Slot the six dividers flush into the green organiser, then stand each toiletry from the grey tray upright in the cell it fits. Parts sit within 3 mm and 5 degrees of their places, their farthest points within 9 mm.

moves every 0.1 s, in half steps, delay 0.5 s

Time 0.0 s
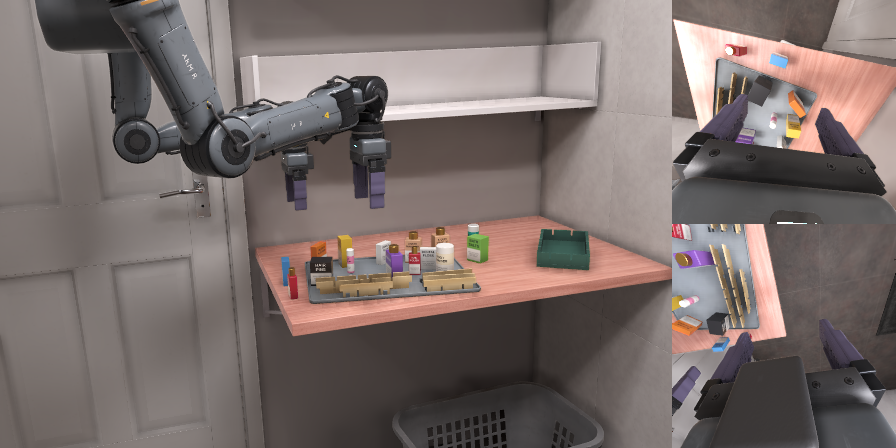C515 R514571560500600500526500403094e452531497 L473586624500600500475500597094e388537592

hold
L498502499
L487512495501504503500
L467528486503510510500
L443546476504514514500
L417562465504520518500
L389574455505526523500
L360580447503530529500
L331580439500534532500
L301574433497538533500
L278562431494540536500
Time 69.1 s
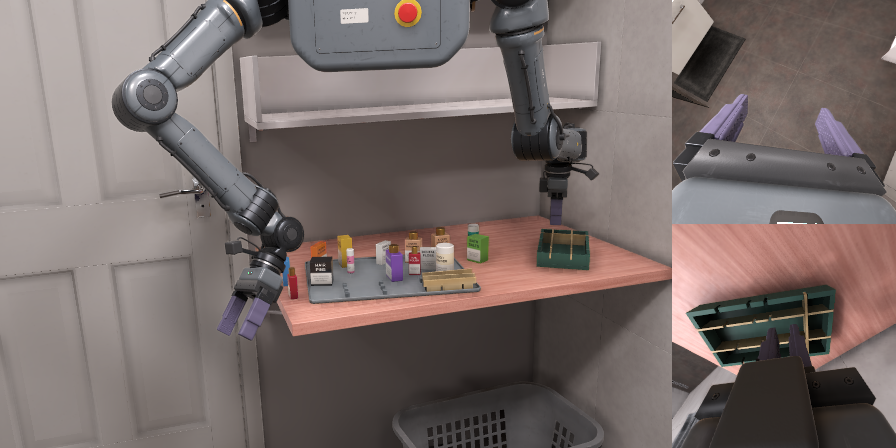C515 R645614658501600501531499595017e607544583 L446623519457574448445525580094e414513530

R412504435499488502500
R412504435500488500500
R414504438500490500500
R414504436499490502500
R414504438499488502500
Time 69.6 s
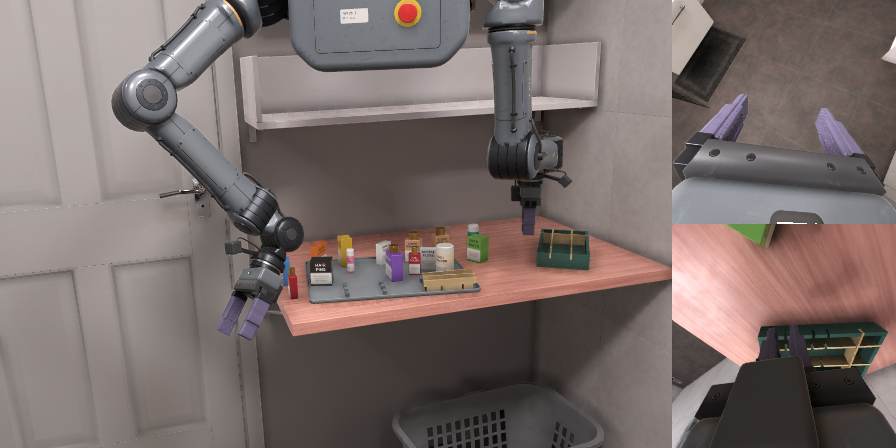C515 R621615640500600500520499598017e589550563 L446623519457574448445525580094e414513530

R414504438498488499500
R414504438500490500500
R414504438500490500500
R414504438499488502500
R417502441499490502500
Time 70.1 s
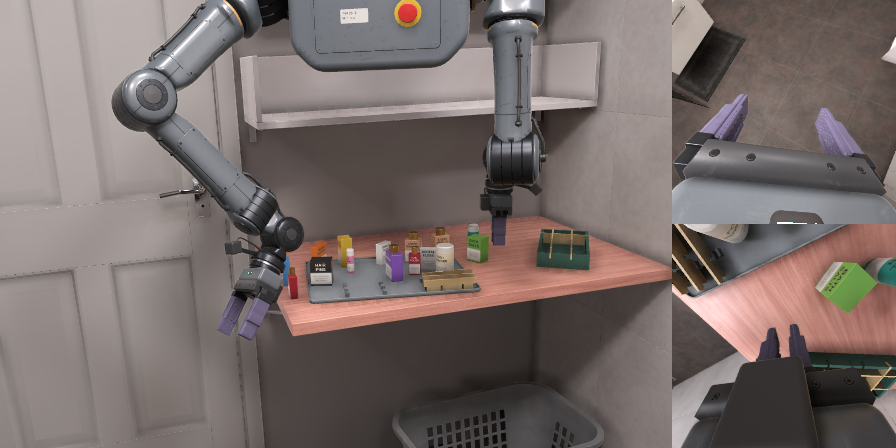C515 R596616623500600501510499600017e583548540 L446623519457574447445525580094e414513530

R429508450499492502500
R451516464
R472520482500498500500
R489516494
R498510499
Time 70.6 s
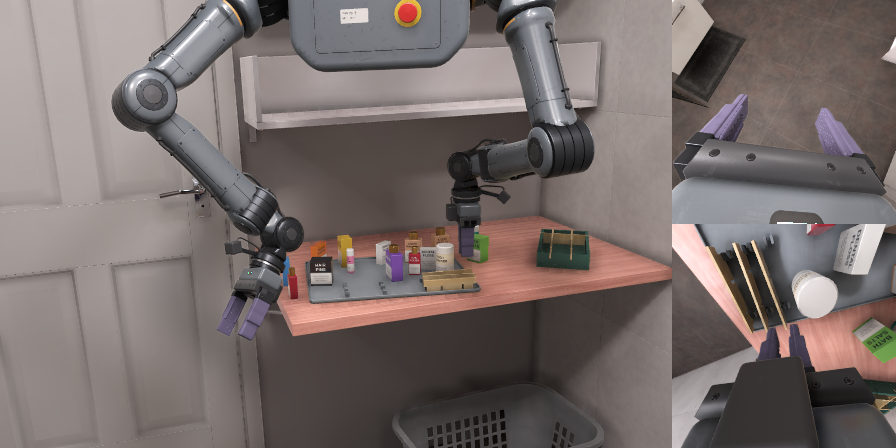C515 R572617605500600500499500600017e599542525 L446623519458574447445525580094e414513530

hold
hold
hold
R500512500
R500524500
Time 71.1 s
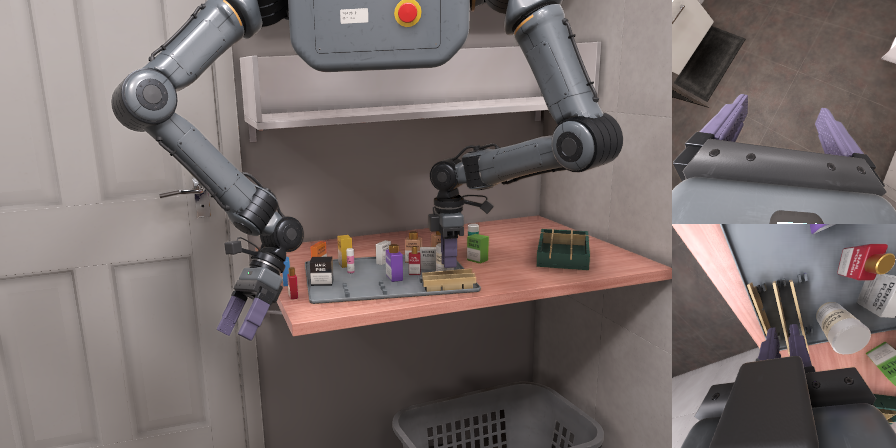C515 R563621598501600500496500600017e612540529 L446623519458574448445525580094e414513530

R502530501
R500532500
R500528500e501502509
R500522500
R500514500
hold
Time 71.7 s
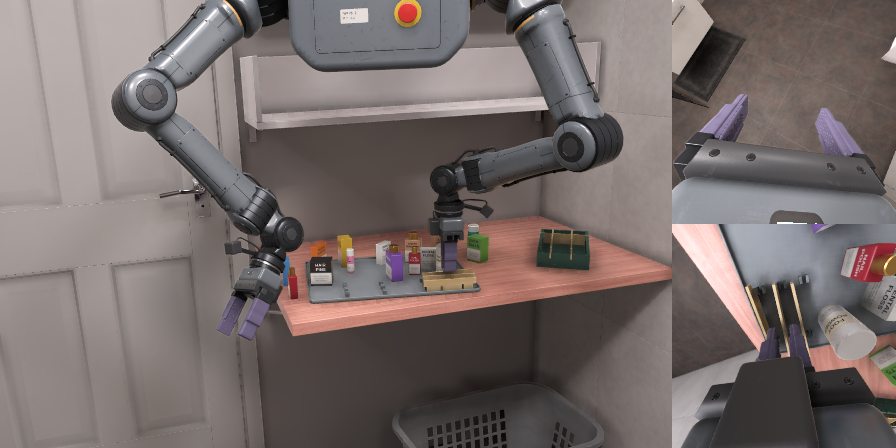C515 R563623598500600500496500600017e613540530 L446623519457574448445525580094e414513530

hold
R501498498500500500482
hold
R500500500
hold
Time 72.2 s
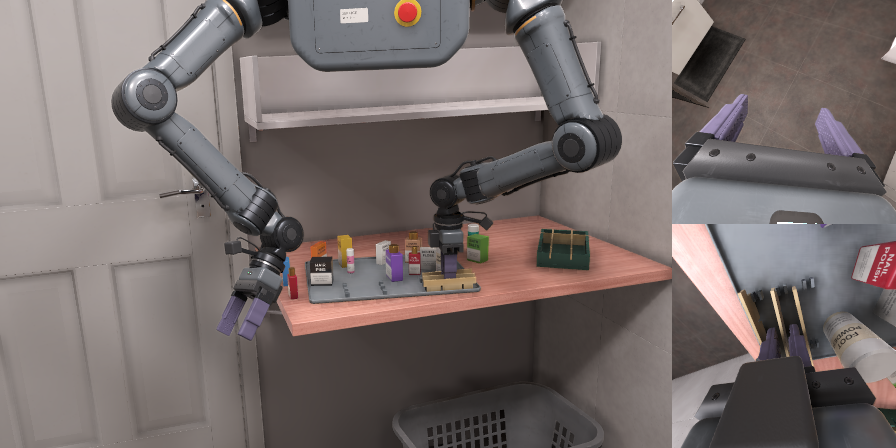C515 R563630598500600500496500600017e614541533 L446623519457574448446525580094e414513530

hold
hold
R499482502
R499460502
R499434502
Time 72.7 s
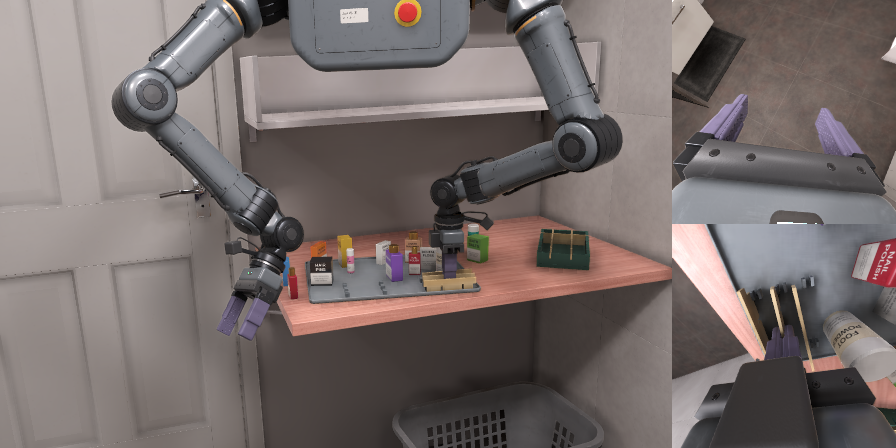C515 R563630598500600500496500600003e614541533 L446623519458574448445525580094e414513530

R503414503
R521410514500504500500
R542418525500508500500
R567444538500510500500
R585474549499512497500
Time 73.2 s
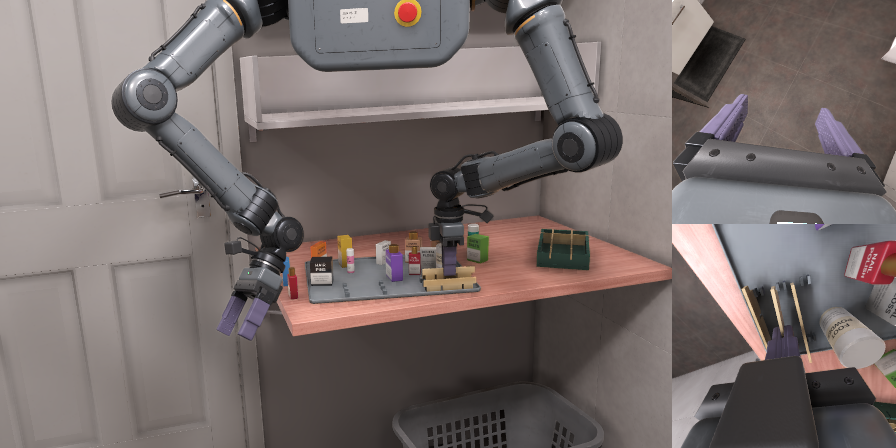C515 R563624598500600500496500600002e613540531 L446623519457574448445525580094e414513530

R594498552499512497500
R593510554500512500500
R592512553500512500500
R593512556501512498500
R594512558501512498500
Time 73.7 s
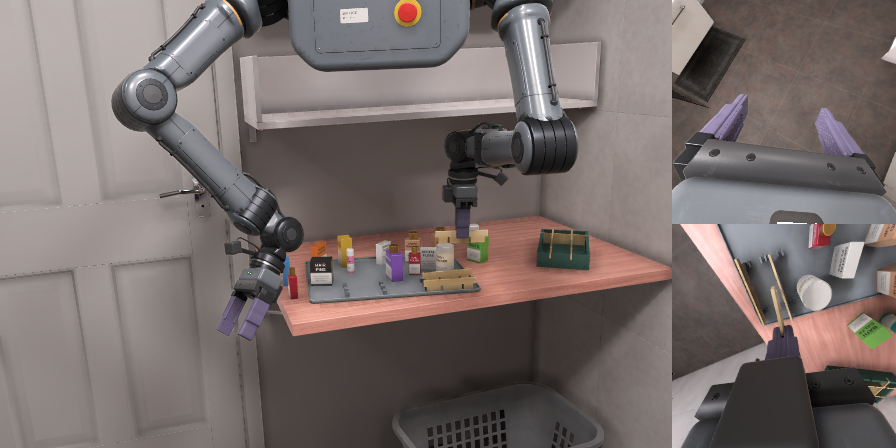C515 R574604605499600500502500600002e589539518 L446623519457574447445525580094e414513530

R592512558502512501500
R590512557506512502500
R590512557506512500500
R590512557506512500500
R592512558506512502500
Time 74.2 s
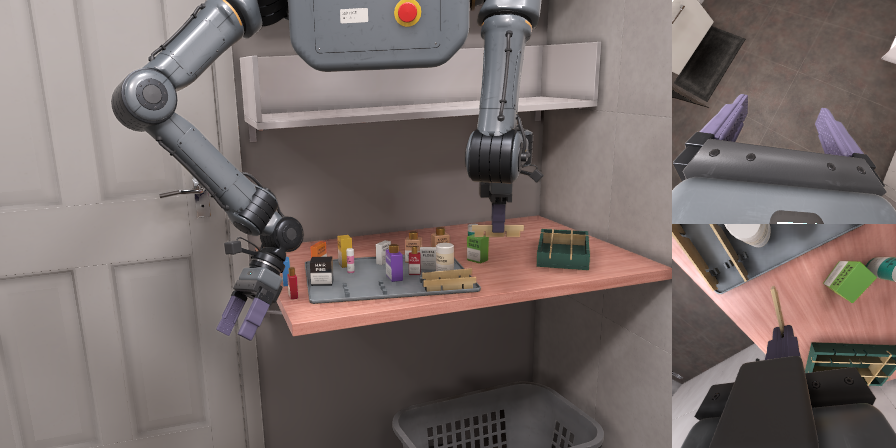C515 R599607620500600500513500599002e572546534 L446623519457574448445525580094e414513530

R590512557506512502500
R591510555506512502500
R588510552508512503500
R581510552508512503500
R561516538506508502500
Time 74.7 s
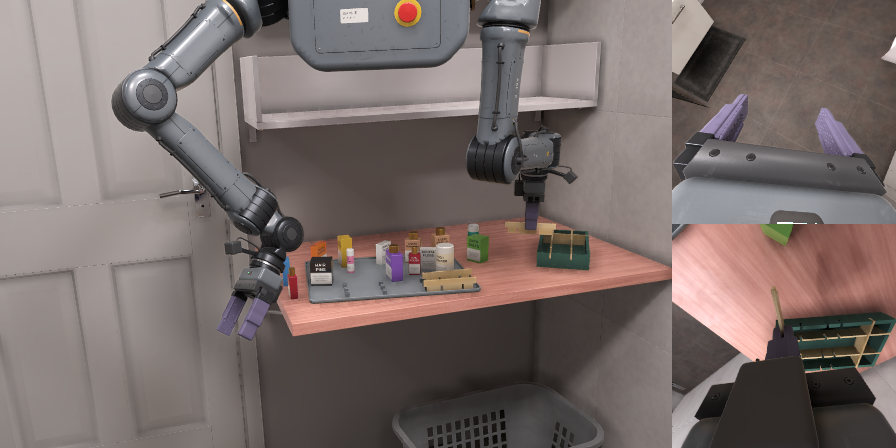C515 R625610635498600504525496597002e578550556 L446623519458574448445525580094e414513530

R538520524506504500500
R516520510506502500500
R503516503506500502500
hold
hold
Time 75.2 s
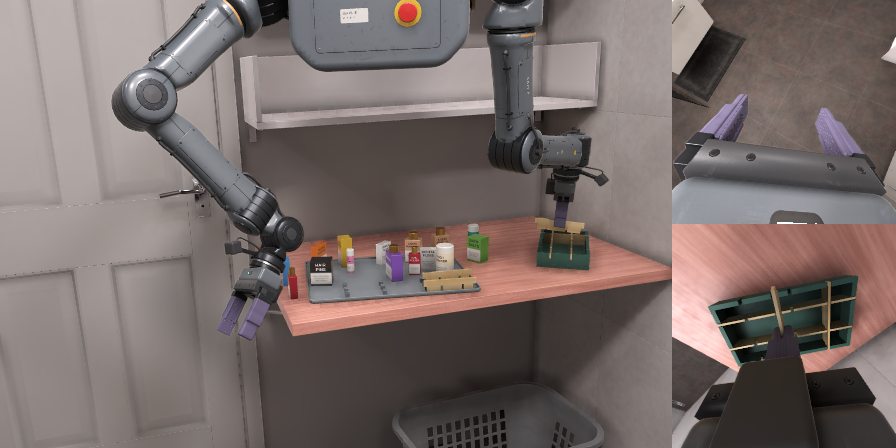C515 R648614650496599510535492593002e594549575 L446623519458574448445525580094e414513530

hold
hold
hold
R500506500502500501500
R500510500
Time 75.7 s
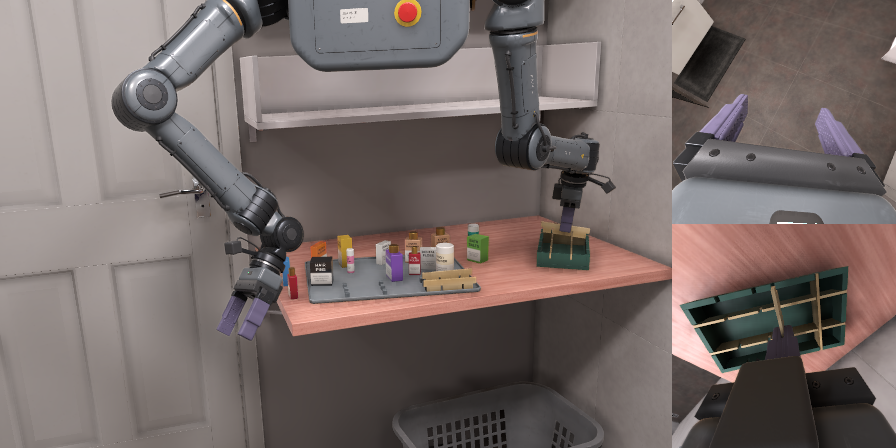C515 R652617652495599515536488592002e598547578 L446623519457574448445525580094e414513530

R500512500
R502510501
R503506499
R503504499501500498500
R503502499499500496500
R503502499498500495500
R503506499495500490500
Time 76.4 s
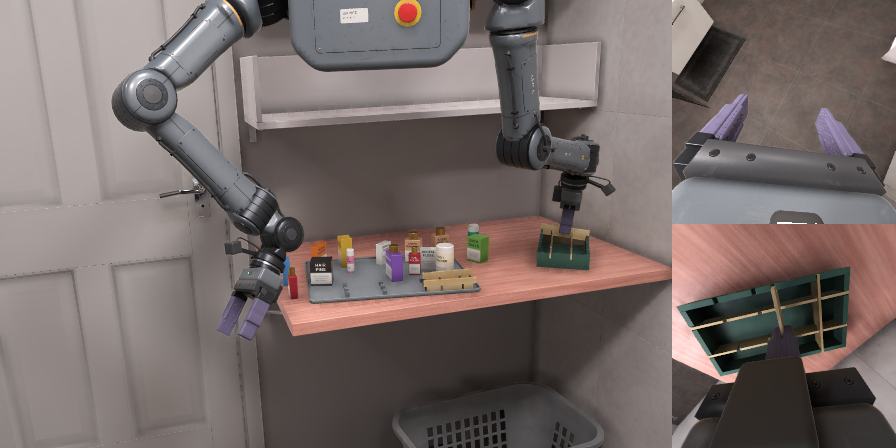C515 R651619653494599516536488592002e599547578 L446623519457574448445525580094e414513530

R500510500494500487500
R499512497497500490500
R499514497498500495500
R499510497499500497500
R499506497
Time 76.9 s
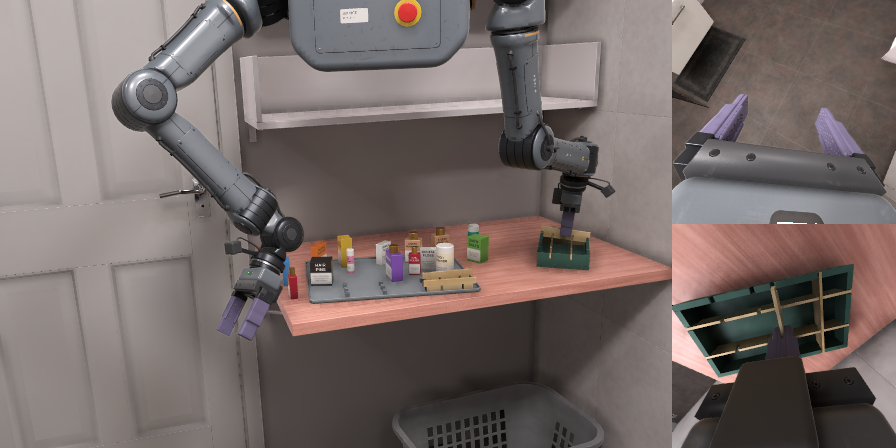C515 R652620652497599515536487592002e600547576 L446623519457574448445525580094e414513530

hold
hold
R499508497500500500500
R499512497
R498514499
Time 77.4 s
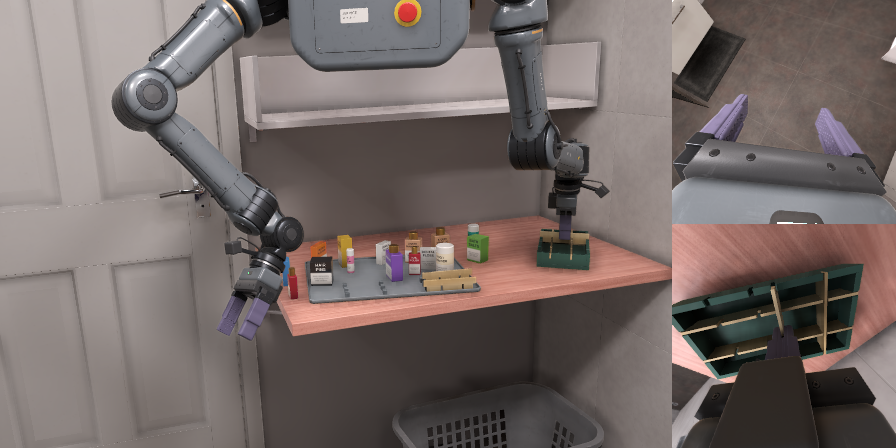C515 R652623652505599512535487593002e603548572 L446623519458574448445525580094e414513530

R498514499496500501500
R498514499490500503500
R497514497485500505500
R497514497485498505500
R497516497488498504500
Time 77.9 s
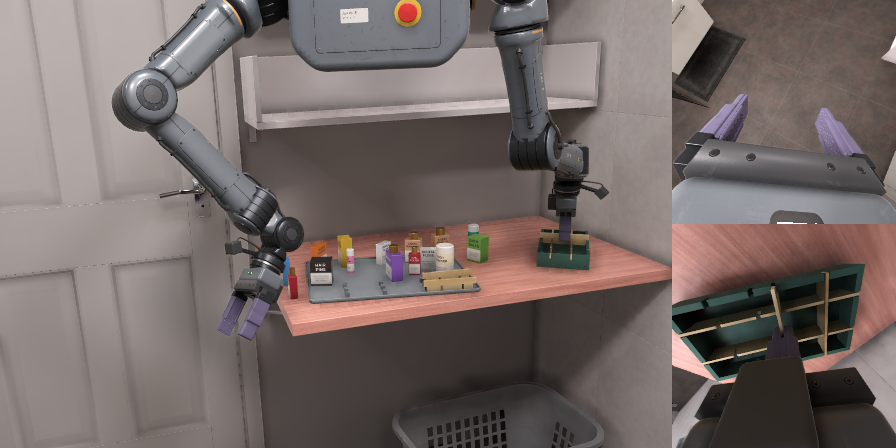C515 R651624652505599512535487593002e603548572 L446623519458574448445525580094e414513530

R499514497492500504500
R499512497
hold
R497506497
R499504497
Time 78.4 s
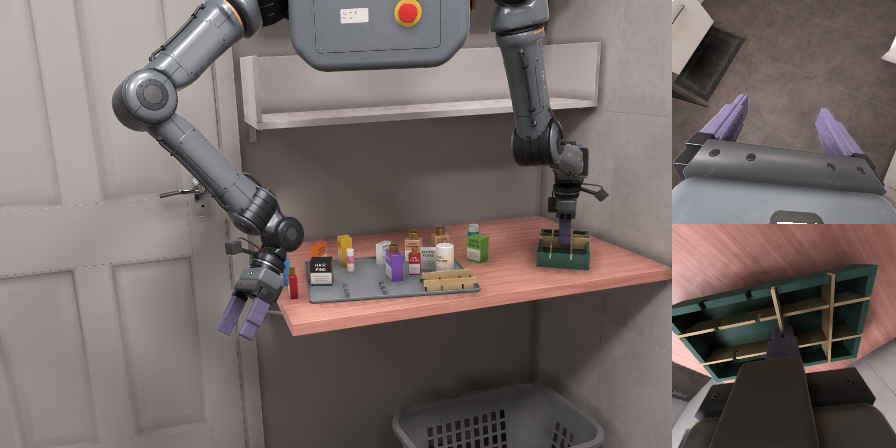C515 R652627652502600504535496594002e606546577 L446623519458574448446525580094e414513530

R498502499
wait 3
R499502497500500500510
R499502497500500500509
hold
hold
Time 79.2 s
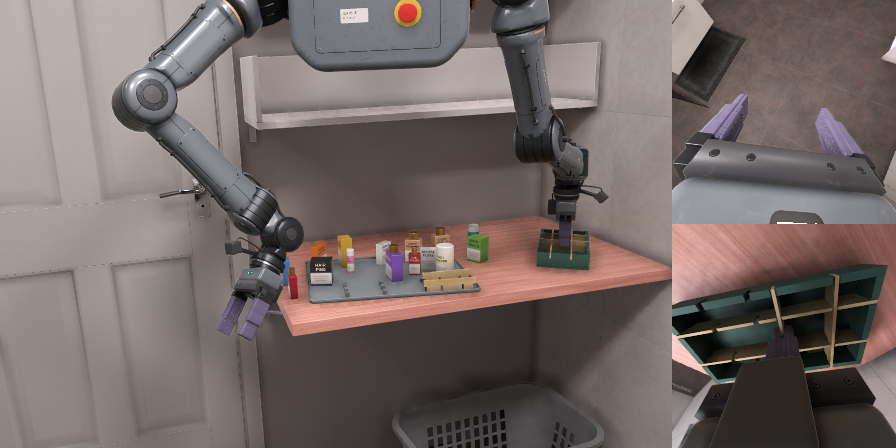C515 R652628652501600501535499594002e607545579 L446623519458574448445525580094e414513530

R499496502
R499480502
R496464499500500500506
R477454486500496500500
R456454470500494500500
R432472451497492501500
R417490441497488501500
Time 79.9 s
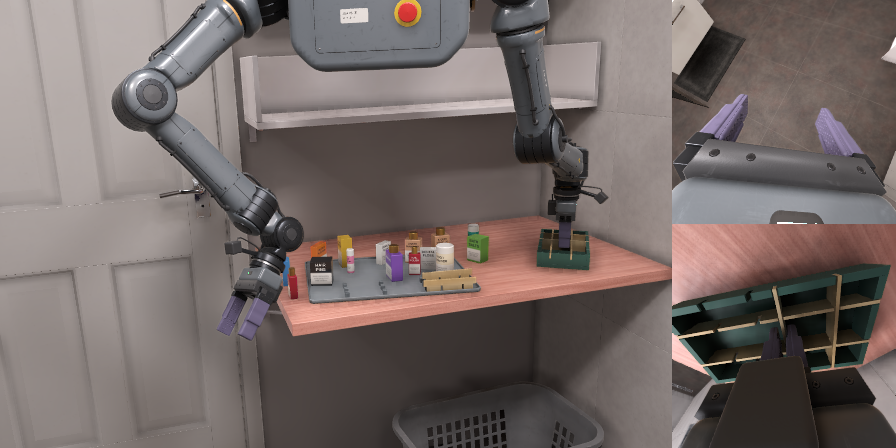C515 R651628652501600501535499594011e607545579 L446623519457574448445525580094e414513530

R410500437500486500500
R408502436500486500500
R410500437499488502500
R409500439499488502500
R409502439500486500500
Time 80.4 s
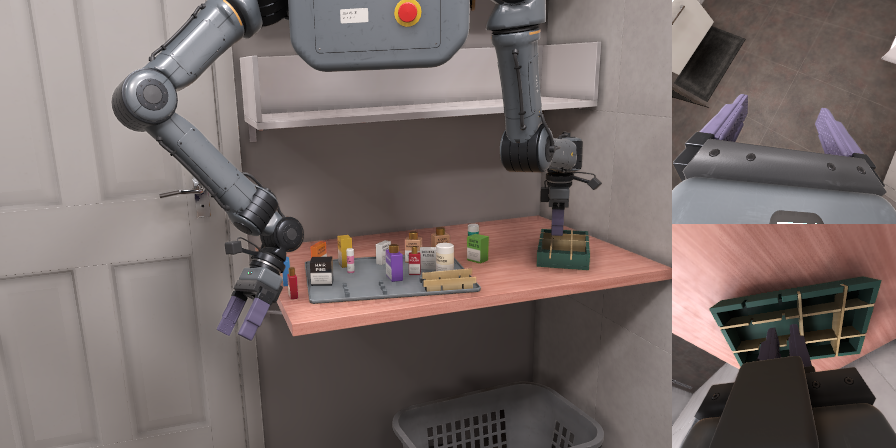C515 R642618646501600500531500595017e597549570 L446623519457574448445525580094e414513530

R410502437500486500500
R412500437499486502500
R411500439499488502500
R411500439500488500500
R411500439500486500500
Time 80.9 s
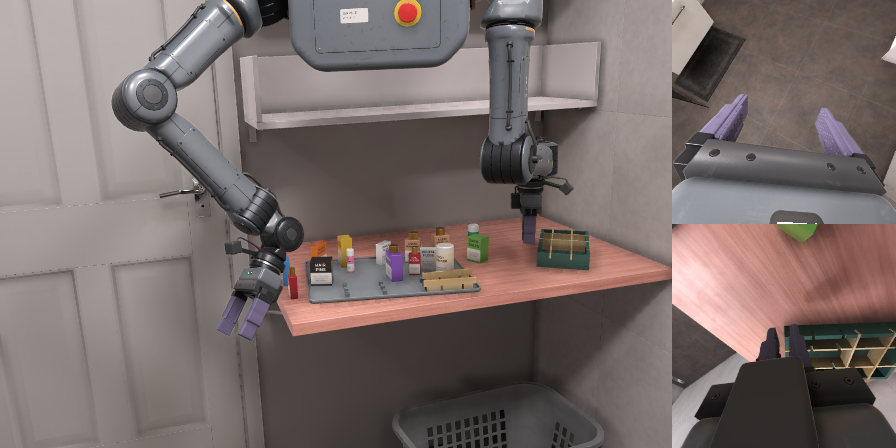C515 R617617629500600500519500598017e582550548 L446623519457574448445525580094e414513530

R411500439499486502500e564468444
R409500440499486502500e578472464
R410500441499486502500e592478490
R418500444500488500500e591484513
R437508457500492500500e565492525
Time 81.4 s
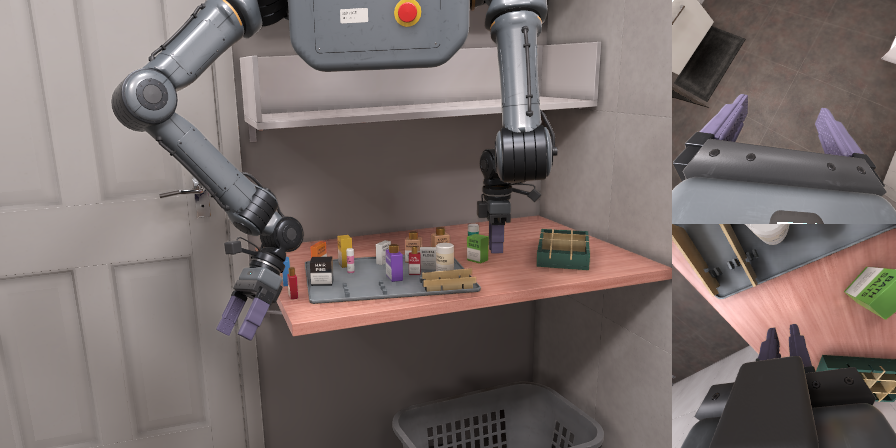C515 R592617611501600500507500600017e585543525 L446623519457574447445525580094e414513530

R457516470499496502500e538500526
R479518486e516504516
R493516495e500504506
R498508499e494502500
Re496500499
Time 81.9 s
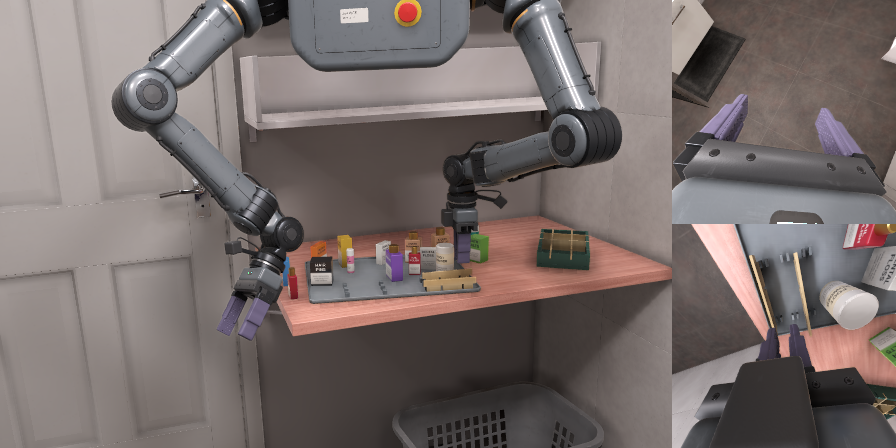C515 R568617595501600500494500600017e609536519 L446623519458574448445525580094e414513530

hold
hold
R500512500
R500524500
R500530500
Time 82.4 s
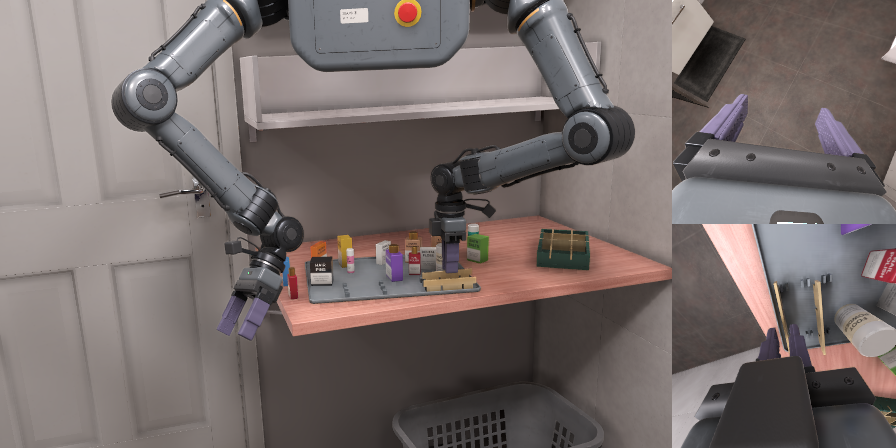C515 R562621591500600500492500600017e615536523 L446623519457574448446525580094e414513530

R499532502
R499528502
R500522500
R500512500
R500504500
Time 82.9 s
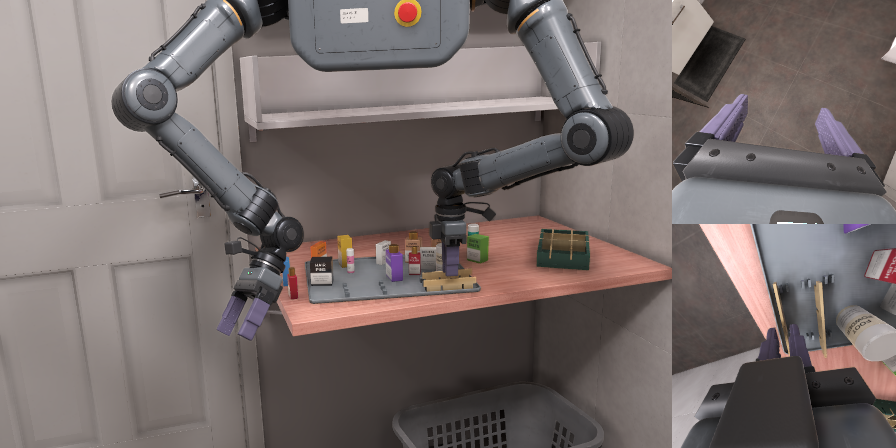C515 R562624590500600500492500600017e614537524 L446623519457574448445525580094e414513530

hold
R500500500500500500482
hold
hold
hold
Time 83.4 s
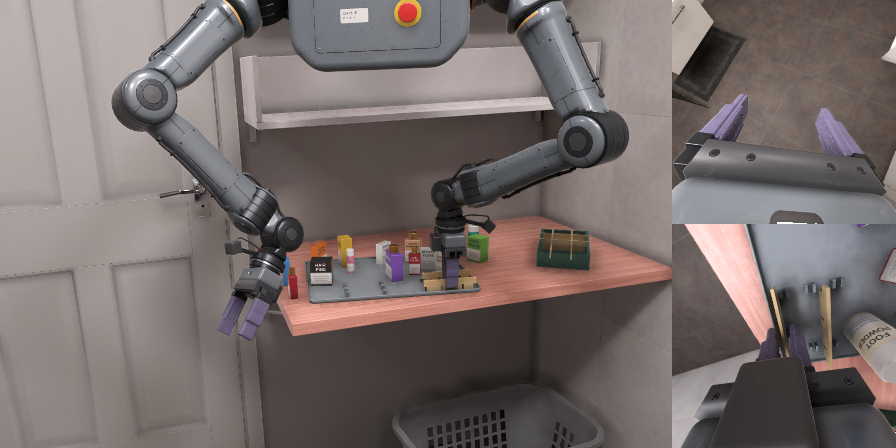C515 R562630591500600500492500600017e614538526 L446623519457574448446525580094e414513530

hold
hold
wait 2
R500480500
R500458500
R503434499
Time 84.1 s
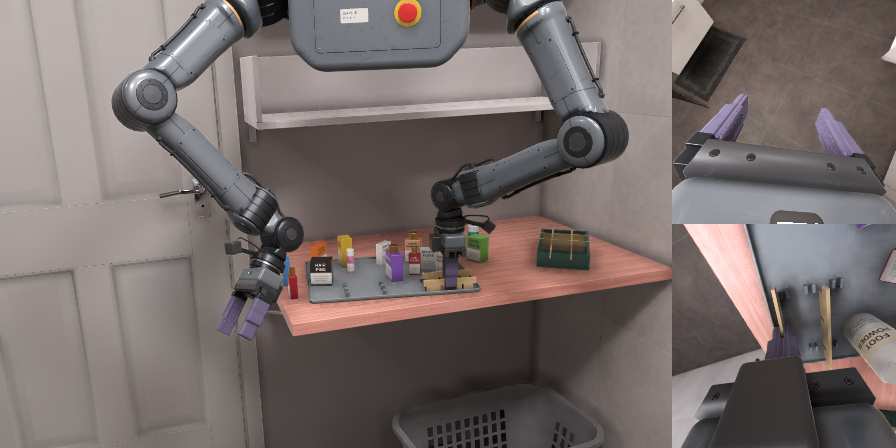C515 R562630591500600500492500600003e614538526 L446623519457574448445525580094e414513530

R504418501500502500500
R509424505500516500500
R514442509500530500500
R519458511498536499500
R523470512498536499500
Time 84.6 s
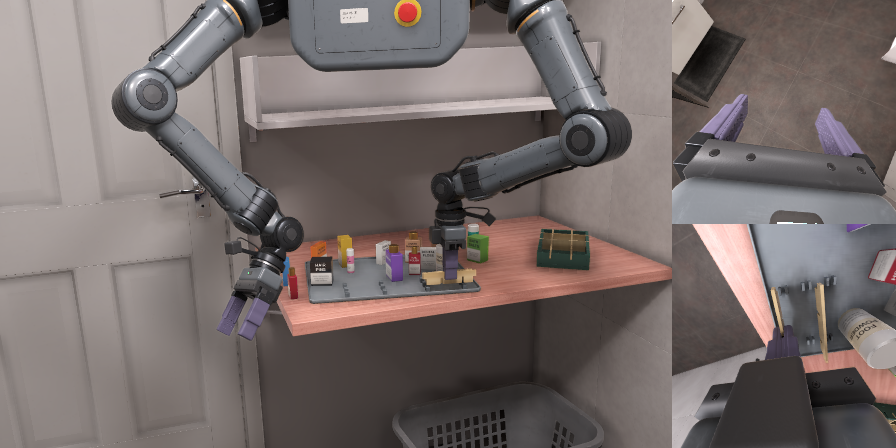C515 R562624591500600500492500600002e614537525 L446623519458574448445525580094e414513530

R524478515501538498500
R529484519501538498500
R533490522500538500500
R529494519500538500500
R531498519501538498500
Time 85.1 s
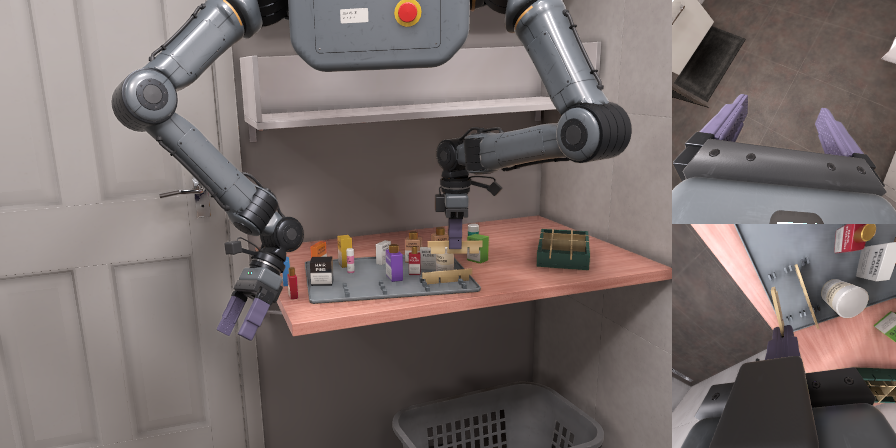C515 R566607593499600499514501599002e609534516 L446623519457574447445525580094e414513530

R537502521501538498500
R533504522500538500500
R531504519500538500500
R533504520500538500500
R533504520500538500500
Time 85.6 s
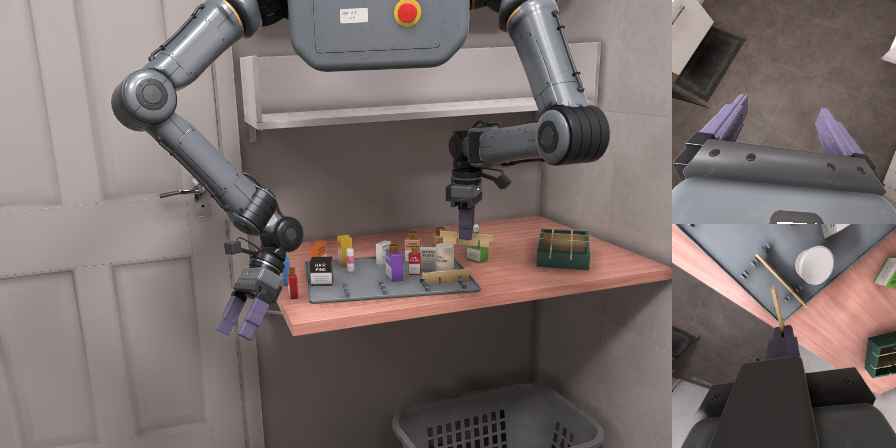C515 R574604598500600500549500587002e599534512 L446623519457574448445525580094e414513530

R531504521500538500500
R533504522501538498500
R533504520501536498500
R533504520500536500500
R531504519500538500500
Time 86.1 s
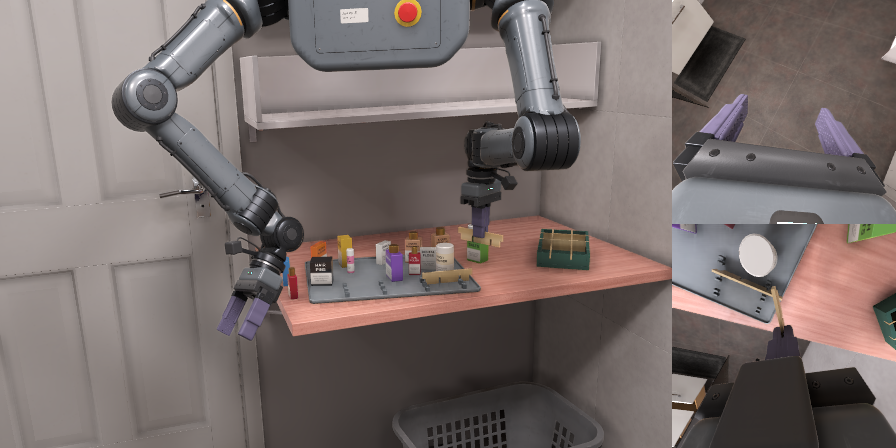C515 R583605604499600500577501564002e588537514 L446623519457574448446525580094e414513530

R531506519500538500500
R535504521500538500500
R531504521500538500500
R531504521499538497500
R533504520501536498500
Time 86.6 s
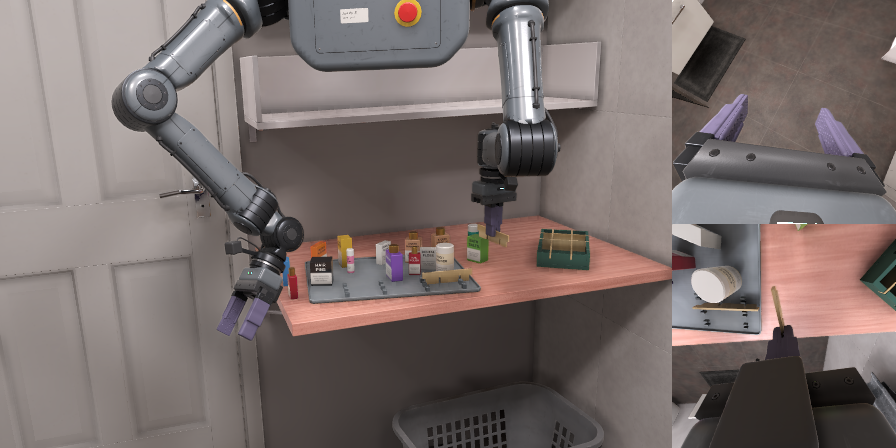C515 R592606609499600500595501533002e582540520 L446623519457574448446525580094e414513530

R533504520502536501500
R531504521502538501500
R533504522502538501500
R533504520502538501500
R531504521504538501500
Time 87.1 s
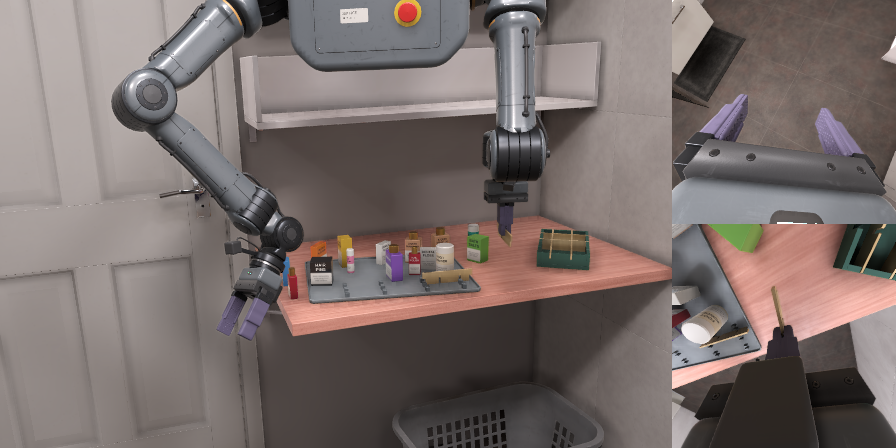C515 R601607615500600500600500496002e580544527 L446623519458574448445525580094e414513530

R533504522504538501500
R533504520501538503500
R531504519501538503500
R533504522503538503500
R531506521503536503500
